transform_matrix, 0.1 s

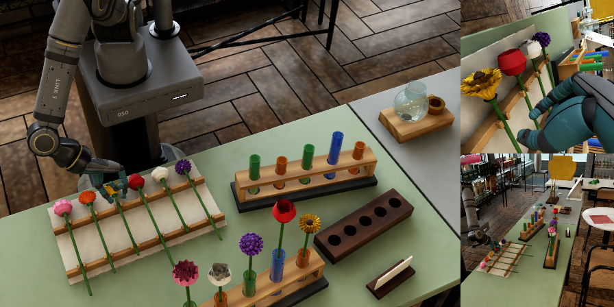R 429 -134 66, 47 2 -88, -4 100 0, 8, tips 13 25 104, 13 54 105, 5 36 62. Base. Camera 1240 -207 1102, -60 26 -75, 40 92 0
matrix: -0.883 -0.037 0.468 0.429 -0.031 0.999 0.021 -0.134 -0.469 0.004 -0.883 0.066; gripper: 0.008; thumb: 0.013 0.025 0.104; index: 0.013 0.054 0.105; middle: 0.005 0.036 0.062
base: 0.000 0.000 0.000

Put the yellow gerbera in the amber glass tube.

matrix: -0.883 -0.037 0.468 0.439 -0.031 0.999 0.021 -0.135 -0.469 0.004 -0.883 0.045; thumb: 0.013 0.025 0.105; index: 0.013 0.054 0.106; middle: 0.005 0.037 0.063
